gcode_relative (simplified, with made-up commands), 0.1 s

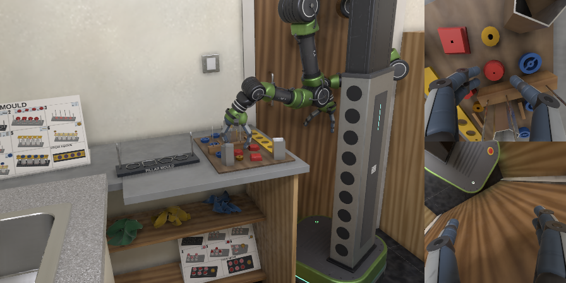R 179 -160 824, 26 16 -95, 72 62 31, 126, tips 0 -75 146, 12 74 147, -12 74 147. L 184 485 911, 0 0 -100, 79 62 0, 51, tips 0 34 146, 12 -34 147, -12 -34 147. Base. Camera -697 1439 1384, 69 -64 -33, -69 -72 -6

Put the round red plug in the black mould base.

T2 G91 G1 X-0.3 Y0.2 Z-5.8 A0.0 B0.0 C0.0 S43.3
T2 M100 (thumb) 0.0 -2.3 -0.2
T2 M100 (index) 0.0 1.7 -0.1
T2 M100 (middle) 0.0 1.7 -0.1
